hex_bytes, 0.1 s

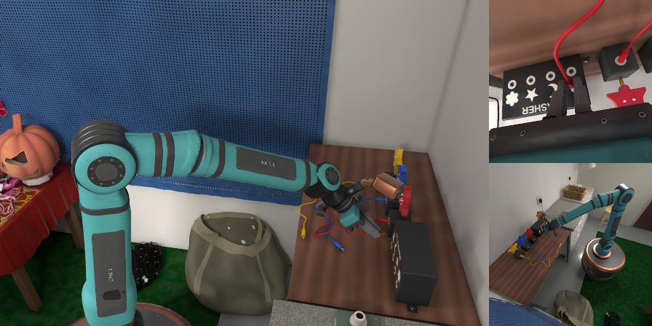R 339 787 805, 71 69 -16, 22 0 98, 12. Base. Camera 873, -2 56 83, 100 3 0

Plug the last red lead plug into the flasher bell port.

800800800800800800FFF800800800
